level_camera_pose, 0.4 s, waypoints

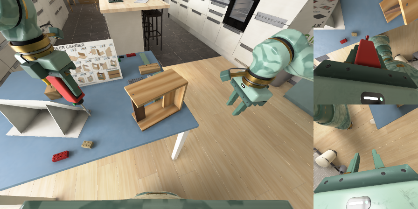R 284 341 272, 1 100 0, -6 0 100, 37. L -273 255 272, 2 100 1, 96 -2 -26, 42. Base. Head 0 50. Camera 632, 0 77 64, 100 0 0
R571585318501600500494500600037 L432564318502600501596498474042 B500500500 E500500

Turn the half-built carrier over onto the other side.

L432563318502600501596498474032 B503518492
